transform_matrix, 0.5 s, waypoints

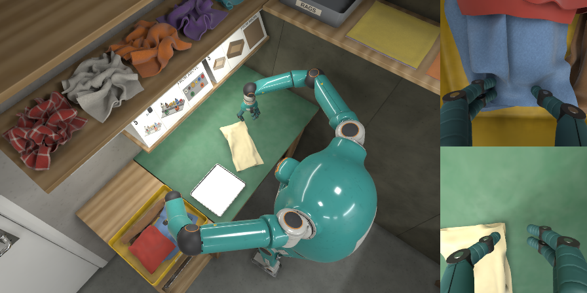R 520 -280 46, -3 -4 -100, -57 -82 5, 44, tips 0 -31 146, 12 30 146, -12 30 147. L 447 368 22, 0 0 -100, 100 -1 0, 57, tips 0 38 146, 12 -36 146, -12 -36 147. Base. Camera 41 615 1422, 30 -41 -86, -79 -62 1
right matrix: 0.818 -0.575 -0.028 0.520 -0.575 -0.817 -0.041 -0.280 0.001 0.050 -0.999 0.046; gripper: 0.044; thumb: 0.000 -0.031 0.146; index: 0.012 0.030 0.146; middle: -0.012 0.030 0.147
left matrix: 0.013 1.000 0.000 0.447 1.000 -0.013 -0.005 0.368 -0.005 0.000 -1.000 0.022; gripper: 0.057; thumb: 0.000 0.038 0.146; index: 0.012 -0.036 0.146; middle: -0.012 -0.036 0.147
base: 0.000 0.000 0.000

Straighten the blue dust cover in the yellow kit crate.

right gripper: 0.043; thumb: 0.000 -0.030 0.145; index: 0.012 0.029 0.146; middle: -0.012 0.030 0.146
left matrix: 0.012 1.000 0.000 0.440 1.000 -0.012 -0.006 0.368 -0.006 0.000 -1.000 0.020; gripper: 0.074; thumb: 0.000 0.044 0.145; index: 0.012 -0.048 0.146; middle: -0.012 -0.047 0.146
